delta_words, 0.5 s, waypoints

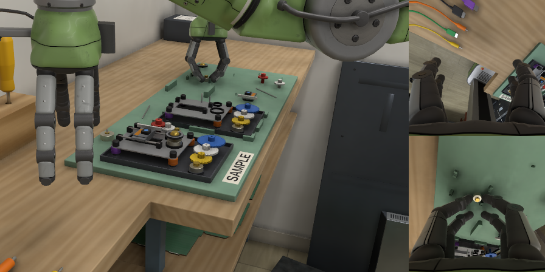R 26 344 1170, 2 99 -17, 99 0 13, 16, tips 18 -15 146, 18 17 147, -18 15 146, -18 -15 147. L -136 231 499, 0 100 0, -15 0 99, 126, tips 18 74 147, 18 -74 147, -18 -74 147, -18 74 147. Base. Camera 374, 2 40 92, 100 -6 0

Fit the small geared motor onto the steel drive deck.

R left 1 up 15 near 2 cw 2 close 16t500504499i500494498m500495499r500505498 L right 0 tipaway 0 B500500500
